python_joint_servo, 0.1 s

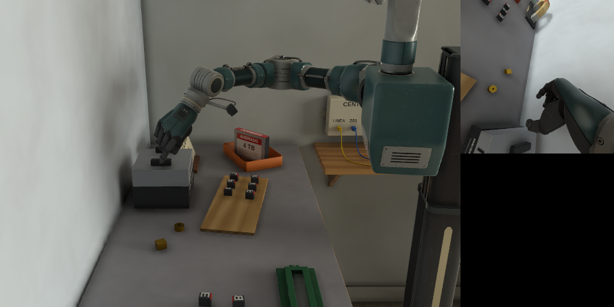R joints 85 41 -82 99 78 -53 -24, 613 -40 199, 40 -11 -91, 26 97 -1, 33, tips 15 14 125, 15 81 125, 6 43 74, -10 40 66, -22 39 60. Torso joints 655. Base. Camera 273 1168 690, 13 -92 -37, -99 -14 -1
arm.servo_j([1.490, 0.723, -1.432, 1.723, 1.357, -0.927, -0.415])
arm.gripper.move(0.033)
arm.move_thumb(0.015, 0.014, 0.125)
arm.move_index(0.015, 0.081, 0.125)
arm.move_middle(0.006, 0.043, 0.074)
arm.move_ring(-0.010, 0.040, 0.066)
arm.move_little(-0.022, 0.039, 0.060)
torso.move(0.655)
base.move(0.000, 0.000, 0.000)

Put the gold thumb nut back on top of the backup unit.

arm.servo_j([1.482, 0.644, -1.474, 1.830, 1.056, -1.008, 0.051])
arm.gripper.move(0.024)
arm.move_thumb(0.016, 0.024, 0.123)
arm.move_index(0.016, 0.070, 0.124)
arm.move_middle(0.006, 0.043, 0.073)
arm.move_little(-0.021, 0.039, 0.059)
